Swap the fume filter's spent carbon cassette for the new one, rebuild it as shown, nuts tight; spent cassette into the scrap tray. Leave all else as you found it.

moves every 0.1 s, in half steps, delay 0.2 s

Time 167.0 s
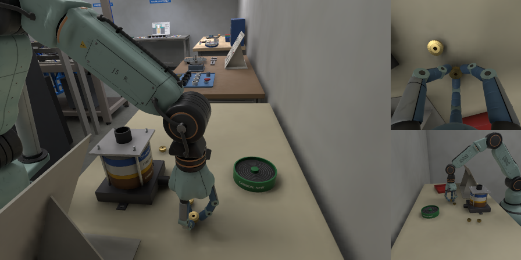C528 R494604337499600500561500421020t500482646i515509646m484510646e424493352

Rt500497500i502501500m498502500
Rt500498500
hold
hold
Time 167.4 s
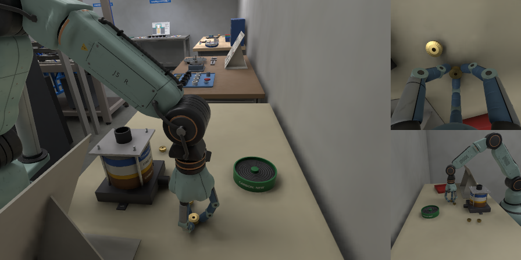C528 R493604337500600500561500421026t500479646i517510646m482511646e424493352

hold
R500498500t500496500i504503500m496501500
Ri505503500
R500494500t500496500m496501501
R500486500500498500500
R500462500500488500500
R500436500501472498500t500494500i506503500m494504500
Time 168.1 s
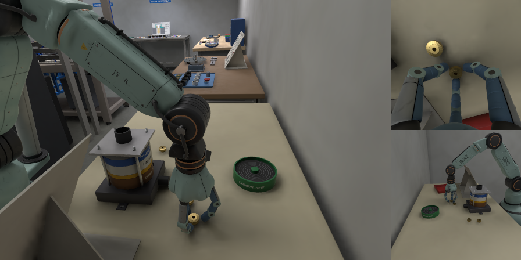C528 R493603337500600500561500421035t500474646i522513646m478512646e423492352

R500408500501454498500t500490500i509505500m491505500
R499392502500442500500
R494382506499436502500m495503500
R484384513501434503500
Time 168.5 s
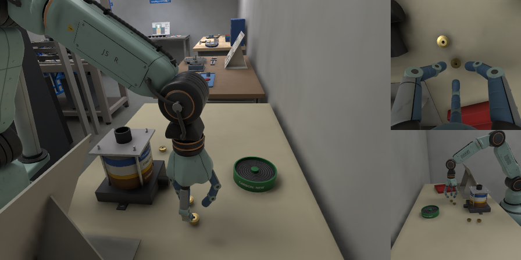C528 R493588337501600500579500439049t500467646i528516646m472516647e416487354

R465392528502434501500
R448398543502434501500
R428422558500436500500
R411450571499434502500
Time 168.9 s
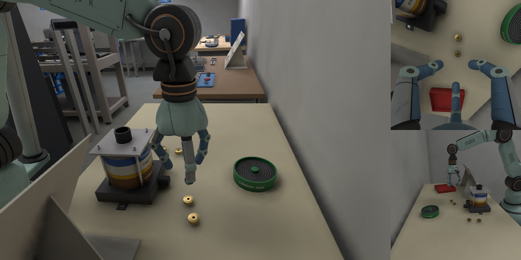C528 R488563341501600500599500484056t500464646i531518646m469518647e403480357

R400474580501434503500
R395490584501434503500
R397498581502434501500
R409506570502436501500
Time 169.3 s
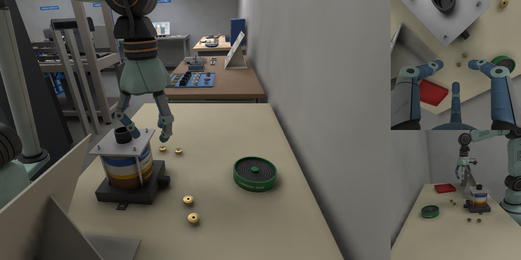C528 R469553357501600499594500533056t500464646i531518646m469518647e381474360

R435526553502438504500
R457548536502442504500
R479560517501464503500
R494556506t500505500i495497500m505497500
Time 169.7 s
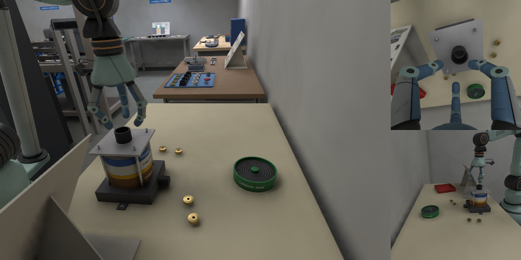C528 R452557370500600500569500573056t500464646i531518646m469518647e369473357

R500536500t500511500i490494500m510494500
Rt500511500i490494500m510494500
Rt500511500i490494500m510494500
Rt500500499i498499499m502499499
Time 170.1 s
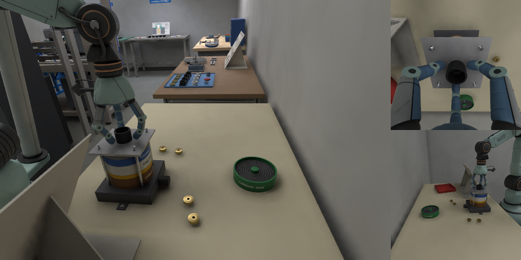C528 R450566371500600499561501579042t500471646i525515646m475515647e371473357

R500500500t500505497i490494495m509495495
Rt500511494i483490490m516491490
Rt500513495i483490491
hold
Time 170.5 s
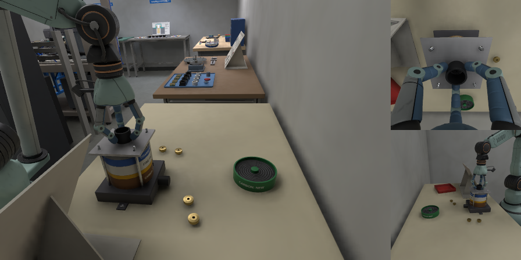C528 R450566371500600500561501579036t500474646i523513646m478512646e371473357

Rt500512495m515493493
Ri484490492
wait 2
R500478500
R500458500
R498448503
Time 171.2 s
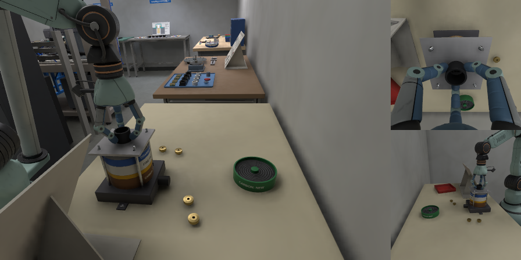C528 R450566371499600500561501579034t500475645i522513646m479512645e370473357

R498448511t500513494i483489491m516492492
R493458536t500515493i480487489m519490490
R488474566t500517492i478486487m521489489
R482488593t500518492i476485486m522488488
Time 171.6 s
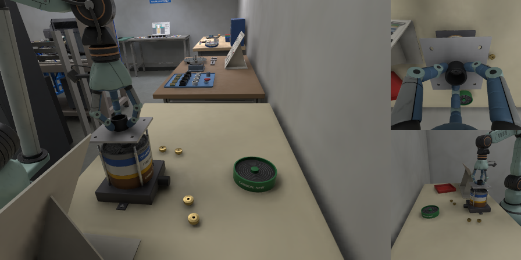C528 R450555373500600500561500579034t500475645i522513646m479512645e367473356

R478498614
R474506624
R475518622
R478550603
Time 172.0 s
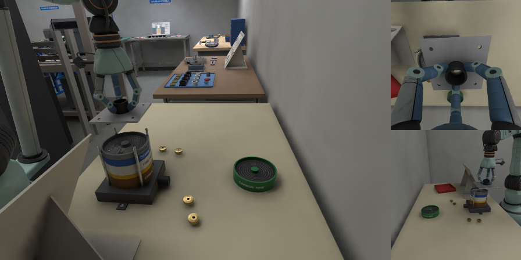C528 R446553394500600499561501579034t500475645i523513646m480512645e374474353

R483584577
R490604548
R494614527
R497618512
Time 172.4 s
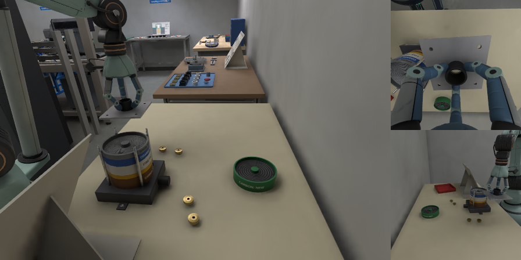C528 R442566414500600499561501579034t500475645i523512646m480512645e384475359

R498612503
R498598499
R499576497
R499542497
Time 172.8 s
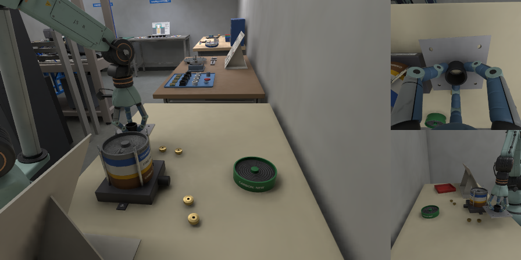C528 R441591417499600499561501579034t500475645i523512646m480512645e394478368

hold
hold
Rm520488489
R500500500
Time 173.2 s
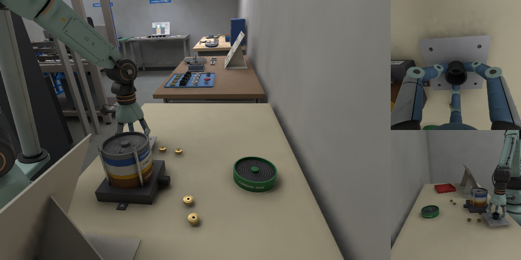C528 R441598417499600500561500579034t500475645i523512646m480512645e396479370

R500506500
R500512500
R500516500
R500516500
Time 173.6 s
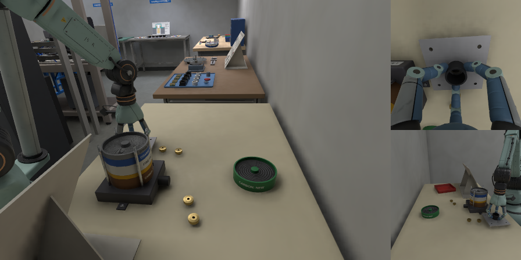C528 R441600417499600500561500579034t500475645i523512646m480512645e397479371

R500508500
hold
hold
R500500500t500509496i487492494m511493495
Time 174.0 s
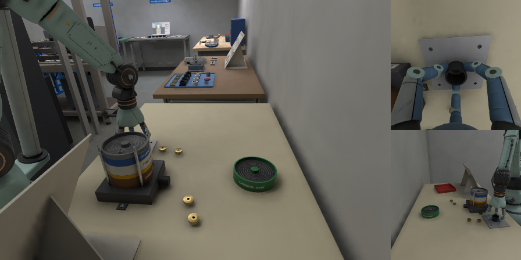C528 R441602417499600500561500579034t500475645i523512646m480512645e399479372

R500498500t500500499i499500500m501500500
Rt500498500i502501500m498501500
R500492500t500496500i503502500m497502500
R500470500t500493501i506504500m493504500
R500444500t500497500i502502500m496502500
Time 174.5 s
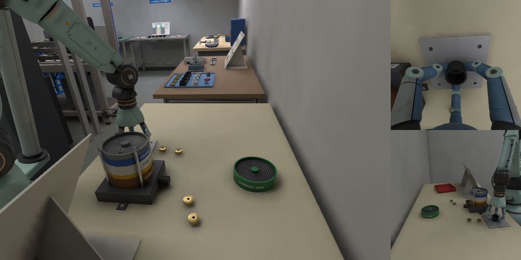C528 R441602417499600500561500579038t500473645i525513646m478513646e398479371

R500418500t500487501i511507501m487507501
R501398498t500476501i520512500m479512501
R501388491t500466501i529517500m470517501
R503390485t500469500i530517500m470518500
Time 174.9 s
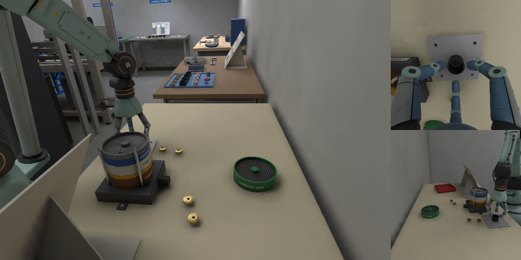C528 R441588417500600500561500579058t500462646i532518647m468518646e390476364

R507392471t500479499
R511400450i510506499
R516424420
R523452395
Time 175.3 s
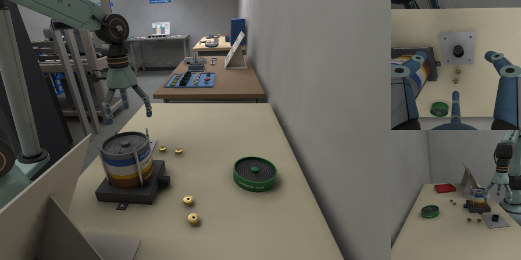C528 R442564412500600501561500579132t500426647i564537647m436537647e380474355

R527478379
R528496377
R523508388
R521520406
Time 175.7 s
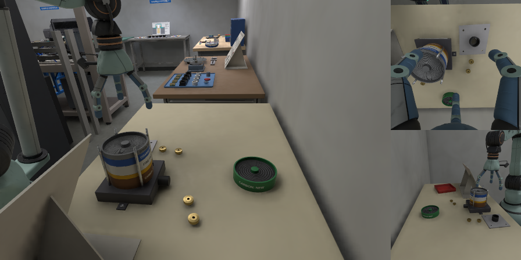C528 R447555389500600501561499579135t500424646i566538647m435538647e370474354

R512548441
R506574468t500507500i495497500m505497500
R503578488t500513500i490494500m510494500
R499564497t500512500i490494500m510494500
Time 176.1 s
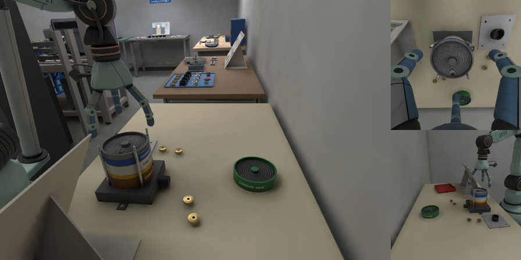C528 R450562373499600501561500579135t500424646i565538647m435538647e370473357

R500536500t500508500i491495500m509495500
Rt500497501i499500500m500499500
Rt500500501i493496501m507496501
Rt500507502i486492502m514492502
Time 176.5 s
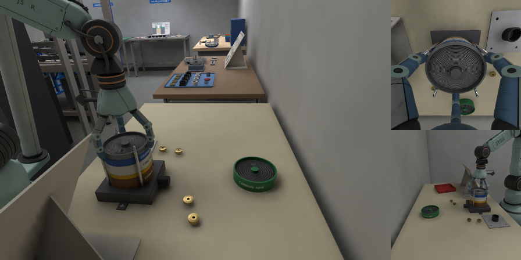C528 R450572372499600500561501579116t500434646i557533646m443533646e373474358

Rt500512502i480489501m520489501
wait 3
R498500499
R498484499
R500464500
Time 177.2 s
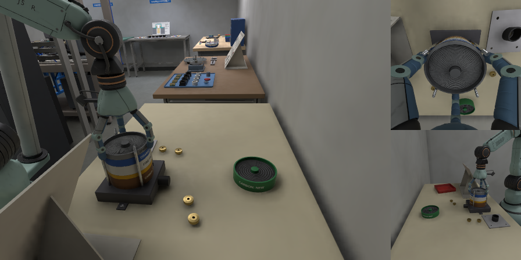C528 R450573372500600500561501579114t500433648i556532647m444531647e373474358

R502444501
R506434502
R528446504
R556466510
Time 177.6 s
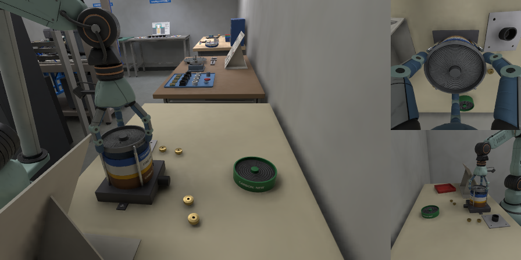C528 R450564372500600500561500579114t500433648i556531647m444531647e370473357

R586486515
R607498519
R622506522
R624518522
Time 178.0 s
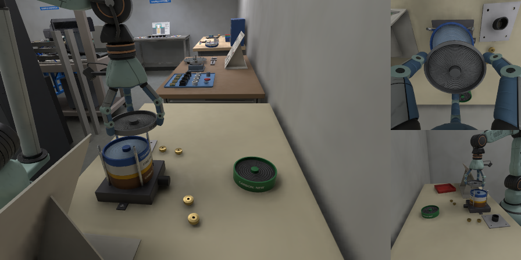C528 R464557374499600500561501579114t500433648i556531647m444531647e385475360

R609548519
R587580516
R557602511
R534614506
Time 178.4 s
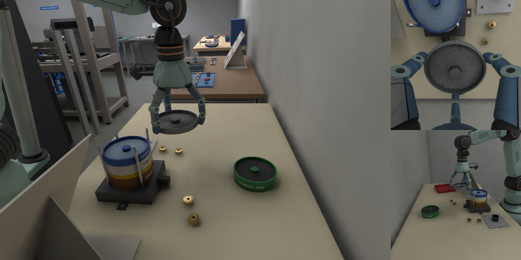C528 R489564378498600499561501579114t500433648i556531647m444531647e409483364

R515616503
R504616501
R500602500
R498578499
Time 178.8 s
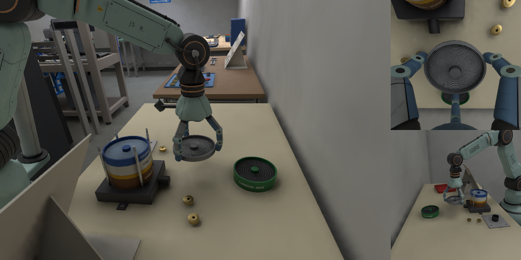C528 R496588380499600500561501579114t500433648i556531647m444531647e420490366

R498544499
R498514499
hold
hold
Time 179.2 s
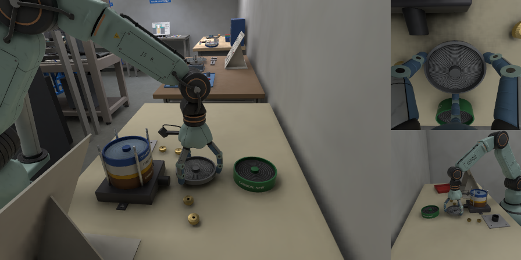C528 R496602380499600500561501579114t500433648i556531647m444531647e424493367

R500510500
R500520500
R500516500
hold
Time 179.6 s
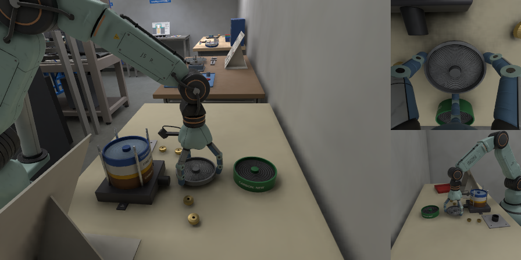C528 R496603380500600500561501579114t500433648i556531647m444531647e425493367

hold
Rt500508501i486493501m514494501
R500502500t500503501i495498501m505498501
R500500500t500499500i501501500m499501500
R502496501t500497500i503502500m497502500
R502474501t500495500i504502500m496502500
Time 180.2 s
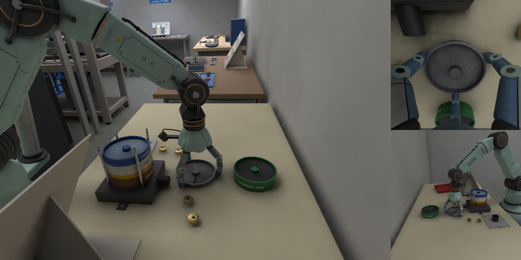C528 R496604379500600500561500579116t500432648i557532647m443532647e425493367

R500446500t500498500i502501500m498501500
R498418499t500494499i507504500m493504500
R500400500i506504500m494504500
R496394499t500496499m495504500
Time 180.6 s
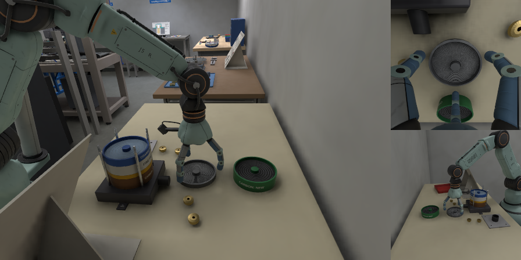C528 R496593380500600500561500579126t500427648i561534647m439534647e420490366

R491394499i501502500
R481392497
R466394494
R438412488
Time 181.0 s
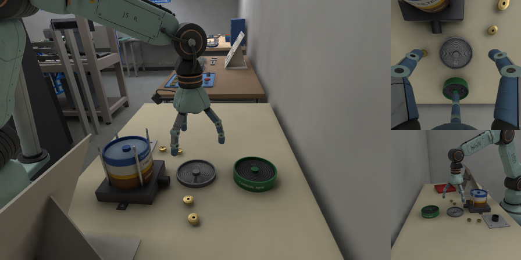C528 R493570379500600500561500579137t500423647i566538647m434538647e411484365

R414430485
R395462482
R383484478t500501500
R383498478
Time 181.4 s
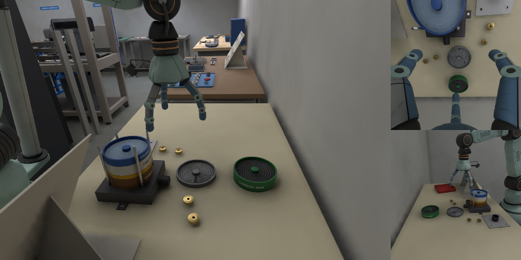C528 R476555376501600500561500579137t500423647i566538647m434538647e392477361

R393506481
R417530484
R444554490
R473574494
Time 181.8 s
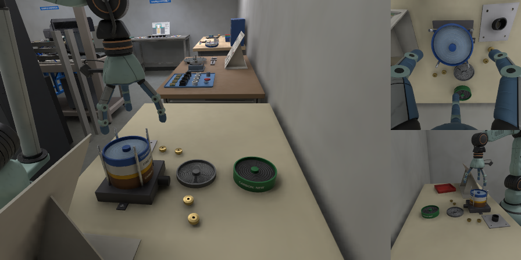C528 R454557372501600500561500579136t500424647i566538647m434538647e371473357

R492580497t500506500i496497500m504498500
R500574500t500512500i490494500m510495500
R500560500m509495500
R499534502t500507500i491495500m509495500
